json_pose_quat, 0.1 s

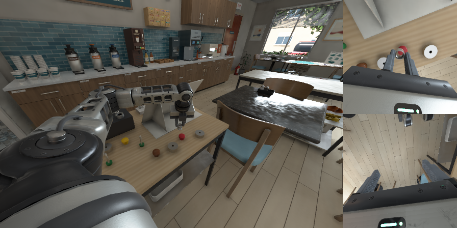R 311 -256 445, 0 0 -100, 0 100 0, 110. L 458 395 110, 16 21 -96, 80 -60 0, 24. Base. Head 48 32. Camera 100 66 480, 57 63 -54, 74 -67 0
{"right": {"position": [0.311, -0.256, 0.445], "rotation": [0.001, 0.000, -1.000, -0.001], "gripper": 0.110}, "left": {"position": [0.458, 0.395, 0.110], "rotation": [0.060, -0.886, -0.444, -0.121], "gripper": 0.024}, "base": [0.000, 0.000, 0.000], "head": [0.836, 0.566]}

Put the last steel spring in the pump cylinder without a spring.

{"right": {"rotation": [0.000, 0.000, -1.000, 0.000]}, "left": {"position": [0.403, 0.404, 0.125], "rotation": [0.063, -0.868, -0.479, -0.114], "gripper": 0.015}, "head": [0.833, 0.566]}
